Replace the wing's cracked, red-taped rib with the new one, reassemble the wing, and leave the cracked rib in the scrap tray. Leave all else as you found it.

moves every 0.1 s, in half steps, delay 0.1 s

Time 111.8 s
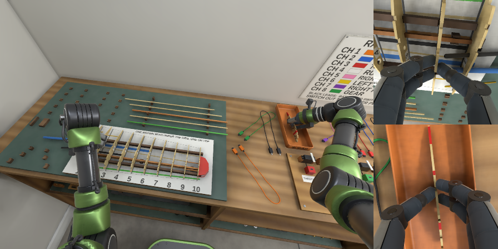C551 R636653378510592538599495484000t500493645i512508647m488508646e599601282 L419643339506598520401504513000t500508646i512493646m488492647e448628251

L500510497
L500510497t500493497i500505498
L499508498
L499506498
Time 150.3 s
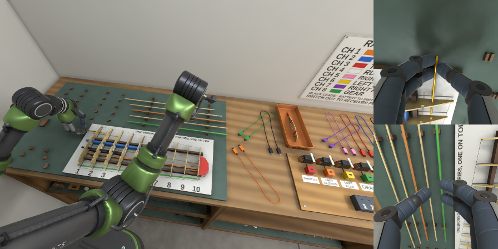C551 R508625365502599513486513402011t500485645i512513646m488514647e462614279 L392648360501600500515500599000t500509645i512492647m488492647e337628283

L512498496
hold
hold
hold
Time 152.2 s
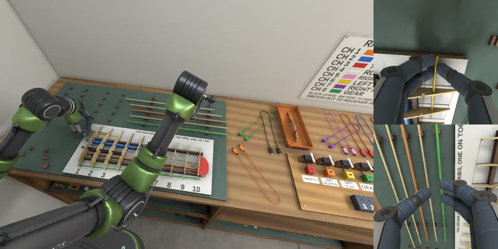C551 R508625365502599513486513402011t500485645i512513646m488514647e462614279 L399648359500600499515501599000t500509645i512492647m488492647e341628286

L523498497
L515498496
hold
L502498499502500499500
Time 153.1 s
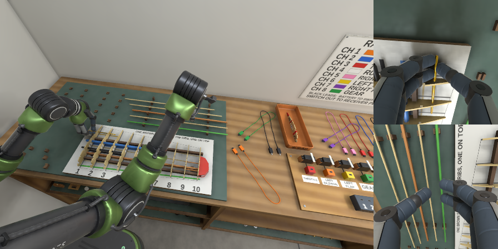C551 R508625365502599513486513402011t500485645i512513646m488514647e462614279 L403648359500600500515500599000t500509645i512492647m488492647e342627287

Lt500502500i500498500m500498500
Lt500503500i500497500m500497500
Li500496500m500496500
hold
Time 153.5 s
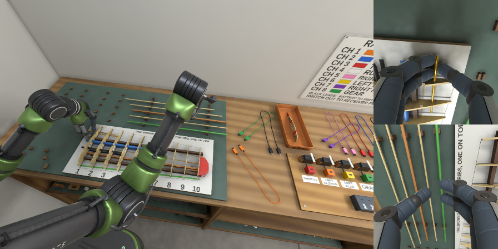C551 R508625365501599513486513402011t500485645i512513646m488514647e462614279 L403648359501600500515500599004t500512645i512490647m488490647e342627287

Lm500498500
hold
L492500499m500500499
L482500500i500501500
L468500502500498500500
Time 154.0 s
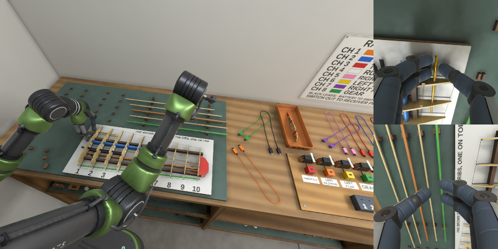C551 R508625365501599513486513402011t500485645i512513646m488514647e462614279 L402648359501600500515500599008t500513646i512487647m488488647e342627286

L456498502
L448498506
L447498507501498502500
L459498513
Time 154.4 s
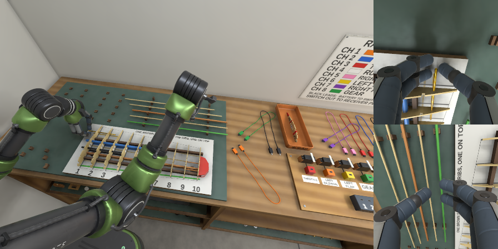C551 R508625365501599513486513402011t500485645i512513646m488514647e462614279 L395648360501600500514500599007t500513646i512488647m488488646e338628284

L477500516
L495500517500498500500
L509498511
L514498504
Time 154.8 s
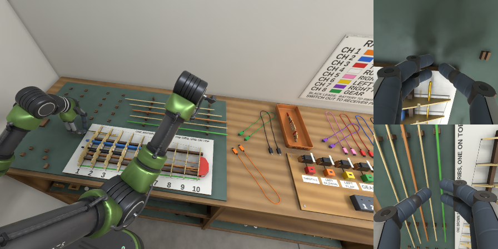C551 R508625365502599513486513402011t500485645i512513646m488514647e462614279 L392648362500600500513500599007t500513646i512488647m488488646e339628285

L517498499
L519498495
L519498495
L519500495
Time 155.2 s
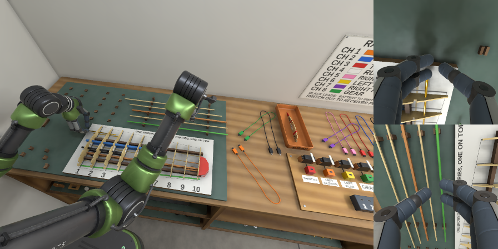C551 R508625365502599513486513402011t500485645i512513646m488514647e462614279 L395648363500600500513500599007t500513646i512488647m488488646e340628286

L515500496
L510500497
hold
hold
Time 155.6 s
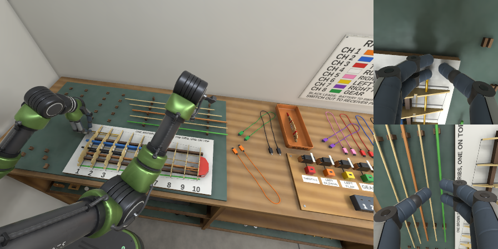C551 R508625365501599513486513402011t500485645i512513646m488514647e462614279 L398648362500600500513500599007t500513646i512488647m488488646e341627287

hold
hold
Rt500501500i500499500m500499500 L499492498
Rt500504499i500497499m500496499 L499484498
Rt500501500i500499500m500499500 L499472498
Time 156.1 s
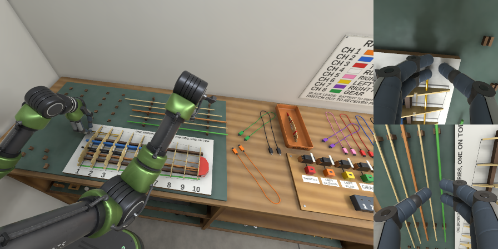C551 R508625365502599513486513402009t500486645i512513646m488513646e462614279 L398648362500600500513500599007t500513646i512488647m488488646e341627287

Rt500504499i500497499m500497499 L503466500
R497506500t500499501i500501501m500501501 L521464506
R497514500 L544468513
R494526499i500501501 L576478521
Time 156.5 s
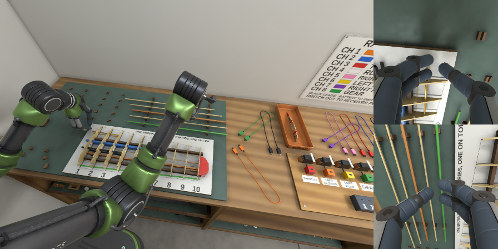C551 R508626365502599513486513402007t500488645i512512646m488512647e462615279 L401642363500600500513500599007t500513646i512488647m488488646e345626290

R494536499 L604488529
R496542501 L622494533
R496544501 L627496536
R494542502502500499500 L629498535
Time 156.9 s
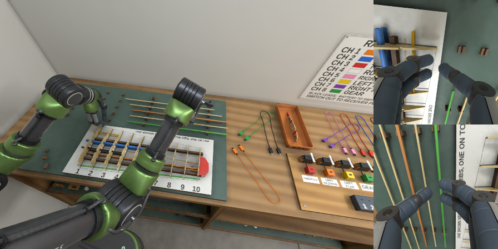C551 R508632366501599513486513402009t500487646i512512647m488512647e460616277 L420641368500600500513500599007t500513646i512488647m488488646e358620299

R493542501 L626498534
R493540501 L613500532502502499500
R494538499 L595504526
R494540499 L565516517
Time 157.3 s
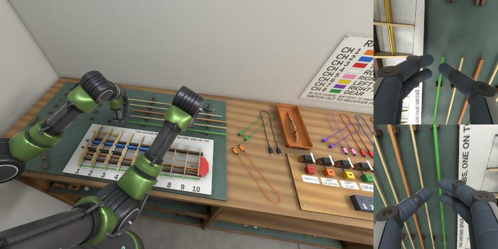C551 R507640366502599514486514402009t500487646i512512647m488512647e458618275 L440641374499600500513500599007t500513646i512488647m488488646e372611306

R496542498 L536528509
R496540498 L513534503
R496532498 L502530499
L499520498
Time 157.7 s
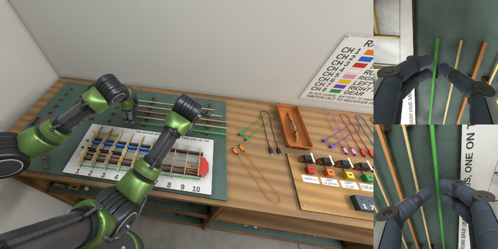C551 R507646366502599514486514402009t500487646i512512647m488512647e457619273 L445646375500600500514500599007t500513646i512488647m488488646e375610307

R499508498
hold
hold
hold
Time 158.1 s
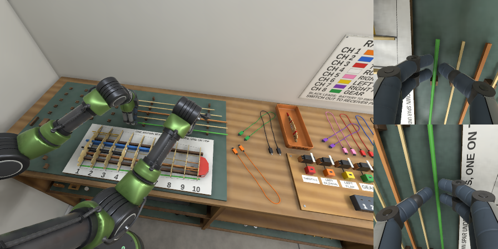C551 R507648366502599514486514402009t500487646i512512647m488512647e456619273 L445648375500600500514500599007t500513646i512488647m488488646e374610307

L496498498
R496500498 L496502498
R494506499 L493508498
R494510499 L494512499499498498500
R494512499 L494512499
R497510500 L496510498
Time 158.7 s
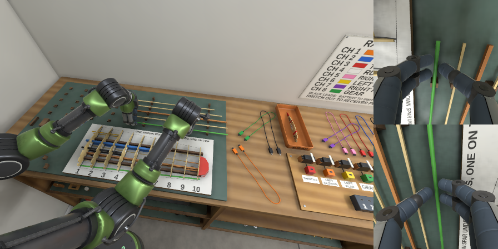C551 R506649366502599514486514402009t500487646i512512647m488512647e456619272 L444649375500600500513500599007t500513646i512488647m488488646e374610307

R497508500 L496508498500500500500
R499506498 L497506500
hold
hold
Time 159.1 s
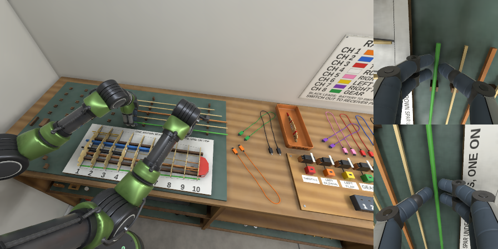C551 R506651366502599514486514402009t500487646i512512647m488512647e456620272 L444651375500600500513500599007t500513646i512488647m488488646e373610307

hold
Rt500505500i500495500m500495500 Lt500496500i500505500m500504500
Rm500494500 Lt500495500i500506500
Rt500505500i500495500m500494500 Lt500495500m500505500
Rt500502499i500499499m500498499 Lt500499500i500502499m500501500
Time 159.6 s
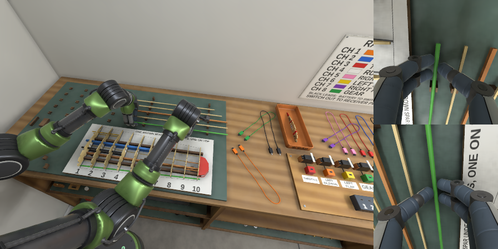C551 R506651366502599514486514402003t500489646i512510647m488510648e456620272 L444651375500600500513500599003t500510646i512491648m488490647e373610307

Rt500505497i500497498m500496497 Lt500496498i500505498m500502499
R497498500t500506497i500496498 Lt500495497i500505497m500503498
Rm500495498 Lt500494497i500506497m500504498
R499496498502498499500 L499498498i500506498
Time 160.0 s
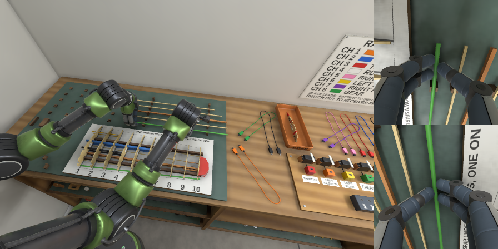C551 R506651366502599514486514402002t500490645i512509647m488509647e456620272 L444651375500600500513500599002t500510646i512491647m488491646e373610307

hold
R499494498 L500494497
R499490498500500500500 L499492498
hold
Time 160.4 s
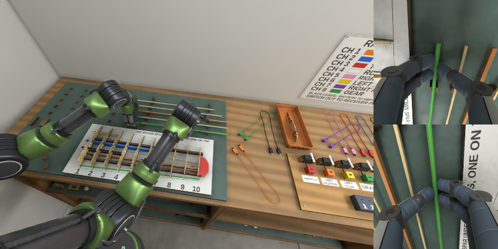C551 R507651366502599514487514402002t500490645i512509647m488509647e456620272 L444651375500600500513500599002t500510645i512491647m488491646e374610307

hold
hold
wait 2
R497492500 L497492497
R497484500 L497484497
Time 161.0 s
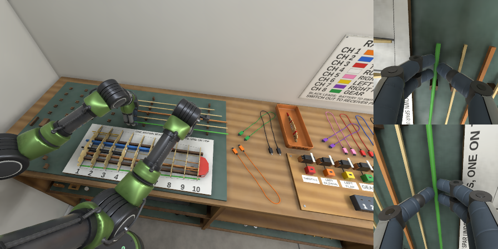C551 R507650366502599514487514402002t500490645i512509647m488509647e456620272 L444650375500600500513500599002t500510645i512491648m488491646e374610307

R497474500 L499474498
R497464497 L499464498
R496448495 L497448497
R491438489 L491438489
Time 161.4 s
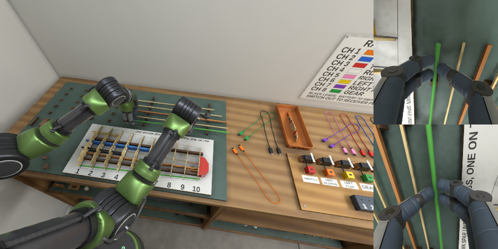C551 R507646366502599514487514402002t500490645i512509647m488509647e457619273 L445646375500600500513500599002t500510645i512491648m488491646e374610307

R473446460503500500500 L474448459504500499500
R453464430507498499500 L452466425507498499500
R436484402510498500500 L437484397508498501500
R430492392510498500500 L430492385510498500500
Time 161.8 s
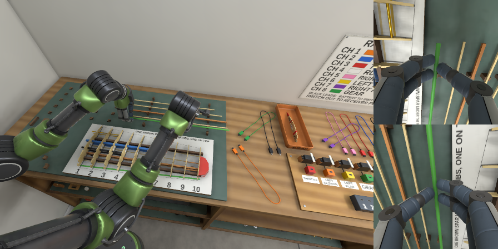C551 R502638360502599516488517402002t500490645i512509647m488509647e452623266 L440638368501600503513497599002t500510645i512491648m488491646e370615301

R428496389510498500500 L427498381510498500500
R429498390508498501500 L428500383510498500500
R429500390508498501500 L428500383508498501500
R431500389508498501500 L428500383508498501500
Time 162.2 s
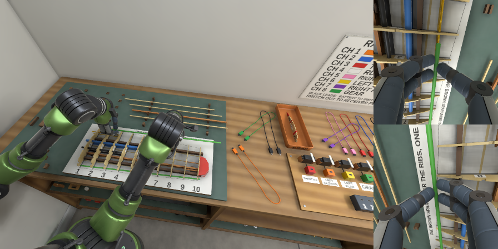C551 R491637341503597523489523403002t500490645i512509647m488509647e441628248 L428638349501600509511491599002t500510645i512491648m488491646e357624288

R431500389510498500500 L428500383508498501500
R430498392510498500500 L429502387508498501500
R436498402508498501500 L435502398507498499500
R446502418506498501500 L445504413507498499500
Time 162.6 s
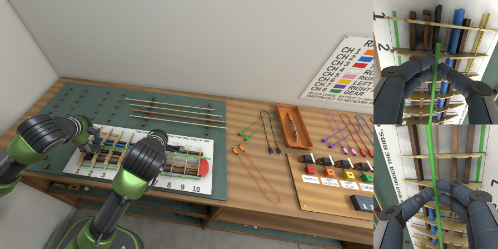C551 R479637323503596528490529405002t500490645i512509647m488509647e426629229 L417638330501599514510486598002t500510645i512491648m488491646e342628278

R462512441504498499500 L461512436
R476524460503498500500 L474520459
R486528480 L487526477501500502500
R495528491 L494524489
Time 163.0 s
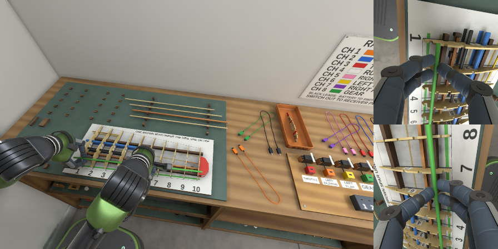C551 R473640314502595531491531405002t500490645i512509647m488509647e417627220 L410640320502599517509483598002t500510645i512491648m488491646e334629274

R497520497 L497518497
L499508498
Lt500495499i500507497
hold
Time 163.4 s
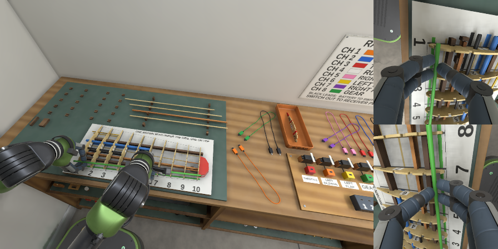C551 R472643313502595531491531405002t500490645i512509647m488509647e416626219 L410642320501598517510483598002t500510645i512491648m488491646e333629274

hold
R499502498 L499504498
R499506498 L499508498
R499510498 L499512498
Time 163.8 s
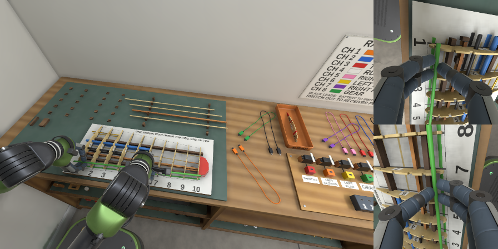C551 R472643313502595531491531405002t500490645i512509647m488509647e416626219 L410643319501598517509483598002t500510646i512491647m488491646e333629274

R499512498 L499514498
R499512498 L499512498
R499510498 L499510498
R499508498 L499508498
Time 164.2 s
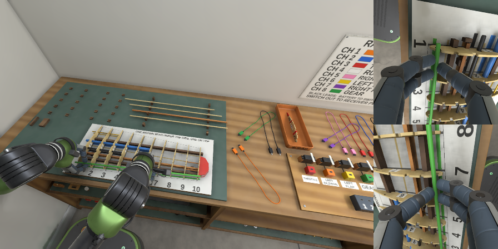C551 R472645313502595531491531405002t500490645i512509647m488509647e416626218 L410645319501598517510483598002t500510646i512491647m488491646e332629274

R499506498 L499508498
R499504498
hold
hold
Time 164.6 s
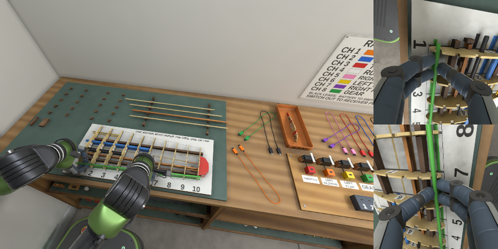C551 R472647313502595531491531405002t500490645i512509647m488509647e415626218 L410646319501598517510483598002t500510646i512491647m488491646e331629274

hold
Rt500502499i500498499m500497499 Lt500497499i500503499m500501500
Rt500501500i500499500m500499500 Lt500499500i500501500m500501500
Rt500498500i500502500m500502500 Lt500502500i500498500m500498500
Rt500497500i500503500m500503500 Lt500503500i500497500m500497500
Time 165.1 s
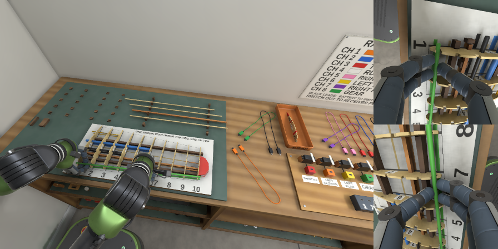C551 R472647313502595531491531405004t500489646i512510647m488510647e415626218 L410646319501598517510483598003t500511646i512490648m488490647e331629274

Ri500503500 Lt500504500i500496500m500496500
Li500497500m500498500
Ri500501500m500502500
Rm500501500 Lt500500499i500500499
R499496498 L499496498
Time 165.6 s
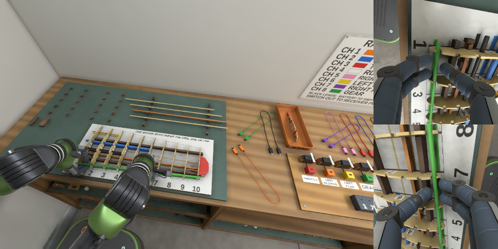C551 R472647313502595531491531405009t500487646i512513647m488513647e415626218 L410646319501598517510483598010t500515646i512487648m488487647e331629274

R499490498 L499490498
R499480498 L499480498
R499470498m500500499 L499472498
R504460505499502498500 L502464506
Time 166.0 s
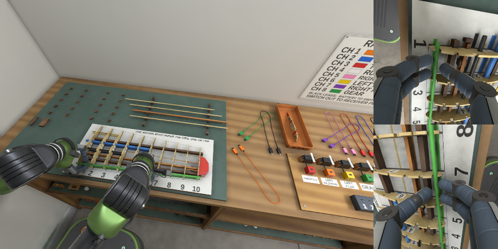C551 R472644313502595531491531405009t500487646i512513647m488513647e416626219 L410644319501598517510483598009t500514645i512487647m488487647e332629274

R512454518497502500500 L509460521499500498500
R532460543494502499500 L522464546497500500500
R552474571490500500500 L539478574493500501500
R570488593486500501500 L551490598493502501500
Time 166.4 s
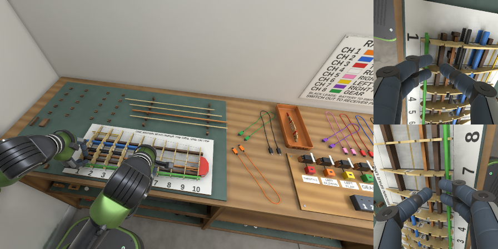C551 R477638319502596528490528405009t500487646i512513647m488513646e424629228 L413638325501599516510484598009t500514645i512487647m488487647e340629277

R577496605486502501500 L558496610493502501500
R580498608486502501500 L559498614493502501500
R580496608486502501500 L558496613492502499500
R579494606484502500500 L558496613492502499500
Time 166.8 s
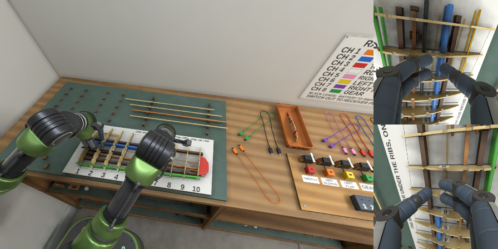C551 R491638336501598519489519402009t500487646i512513647m488513646e441628249 L424638344500599510511490599009t500514645i512487647m488487647e354625286

R580494608484502500500 L558498613492502499500
R580496608484502500500 L558498613492502499500
R580496608486502501500 L556498614493502498500
R579496606487502500500 L556496614493502498500
